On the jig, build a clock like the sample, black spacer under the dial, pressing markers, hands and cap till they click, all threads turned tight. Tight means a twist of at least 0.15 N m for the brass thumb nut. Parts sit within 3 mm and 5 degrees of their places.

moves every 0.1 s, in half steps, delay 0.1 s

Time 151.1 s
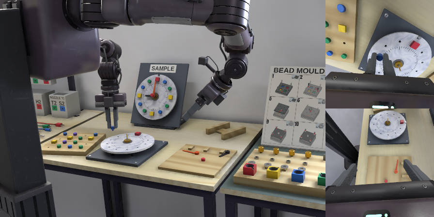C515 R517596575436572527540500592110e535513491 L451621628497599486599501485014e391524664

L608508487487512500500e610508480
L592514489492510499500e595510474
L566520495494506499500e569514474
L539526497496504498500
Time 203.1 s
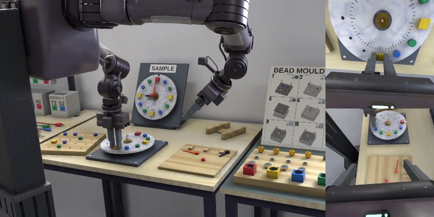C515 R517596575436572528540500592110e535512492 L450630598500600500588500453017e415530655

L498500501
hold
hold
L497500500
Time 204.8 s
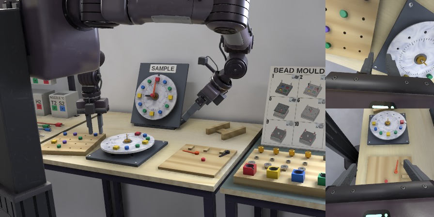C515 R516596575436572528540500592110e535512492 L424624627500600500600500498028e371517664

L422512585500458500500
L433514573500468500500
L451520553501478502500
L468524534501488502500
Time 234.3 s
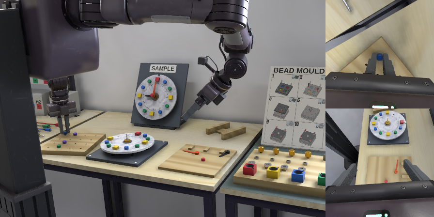C515 R516596575436572527540500592110e535512492 L389632662500600500587500550014e338509649

L527452483497510500500
L554456471494518502500
L576464461491526502500
L593472452490534500500e566518546
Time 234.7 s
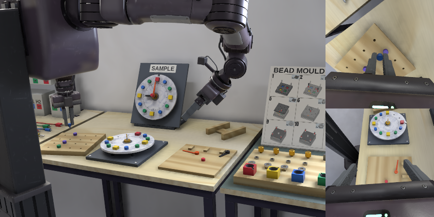C515 R516596575436572528540500592110e535512492 L400623656499600496592502538014e341510652

L601478446487540500500
L604486444487542500500
L604494441486542499500
L604500444486542496500
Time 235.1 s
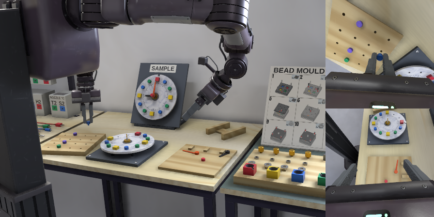C515 R517596575436572527540500592110e535512492 L424620644496599487600504507014e362515662

L601506443486540496500e613520524
L590512449489532496500e607518513
L578516459492524496500
L554524468495516497500
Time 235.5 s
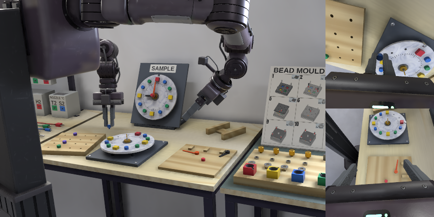C515 R517596575436572528540500592110e535512492 L444623633494598479598502481014e385519665

L533526481497508497500
L512516493
hold
L497500500
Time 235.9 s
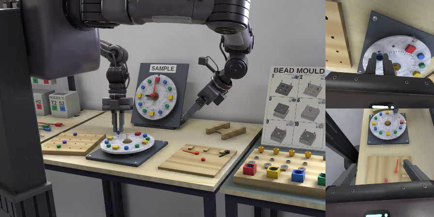C515 R517596575436572528540500592110e535512491 L449626631495597478597500477014e390522664

hold
hold
L497504500
L494510499
L494510499
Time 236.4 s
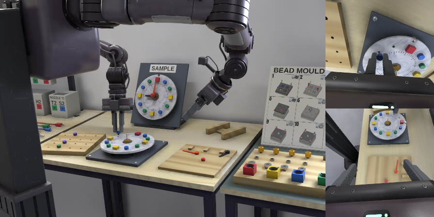C515 R517596575436572528540500592110e535512492 L449627631495597478597500477014e391523664

L496508501
L498506504
L499504506
L498504504513500497500
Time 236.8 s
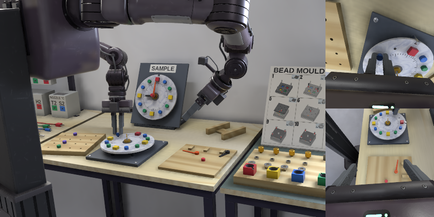C515 R517596575436572528540500592110e535512492 L448629631495597478597500477014e391523664

L499502498523500494500
L499500498529500494500
L497500497528500493500
L499500498517500496500
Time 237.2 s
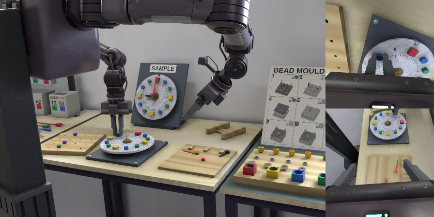C515 R517596575436572528540500592110e535512492 L448629631498600492597501477014e391524664

hold
hold
hold
hold
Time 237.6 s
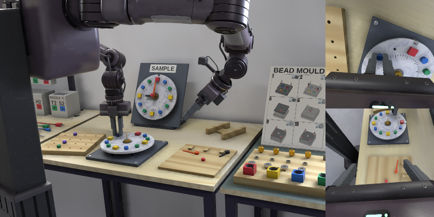C515 R517596575436572528540500592110e535512492 L448630631499600500597501477014e393524663

L497510500
L497518500
L497518500
hold
L499508498
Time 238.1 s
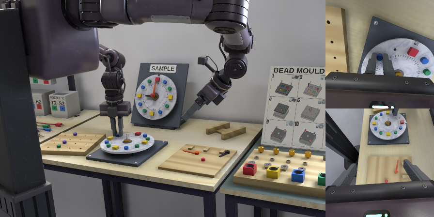C515 R516596575436572528540500592110e535512492 L448630631500600500597500477014e393524663

L499500498499500498512
L499498498
hold
hold
